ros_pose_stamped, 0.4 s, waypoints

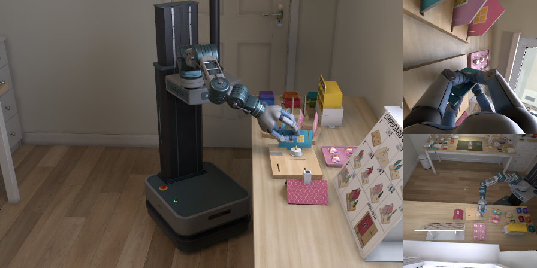R 787 5 84, 43 70 -57, 82 -5 56, 2, tips 0 -10 156, 11 0 156, 0 11 156, -12 0 156. Base. Camera 2066 -1106 856, -79 44 -42, 49 87 -2
pose: {position: {x: 0.7865, y: 0.0054, z: 0.0835}, orientation: {x: -0.558, y: -0.688, z: -0.460, w: 0.062}}
gripper: {position: 0.0024}
thumb: {thumb_x: 0.0000, thumb_y: -0.0102, thumb_z: 0.1562}
index: {index_x: 0.0107, index_y: 0.0000, index_z: 0.1564}
middle: {middle_x: 0.0000, middle_y: 0.0112, middle_z: 0.1562}
ring: {ring_x: -0.0118, ring_y: 0.0000, ring_z: 0.1556}
base: {forward: 0.0000, left: 0.0000, turn_left: 0.000}

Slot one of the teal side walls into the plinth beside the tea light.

pose: {position: {x: 0.7868, y: 0.0049, z: 0.0754}, orientation: {x: -0.558, y: -0.688, z: -0.460, w: 0.062}}
gripper: {position: 0.0000}
thumb: {thumb_x: 0.0000, thumb_y: 0.0098, thumb_z: 0.1432}
index: {index_x: -0.0206, index_y: 0.0000, index_z: 0.1326}
middle: {middle_x: 0.0010, middle_y: -0.0197, middle_z: 0.1323}
ring: {ring_x: 0.0169, ring_y: 0.0000, ring_z: 0.1348}
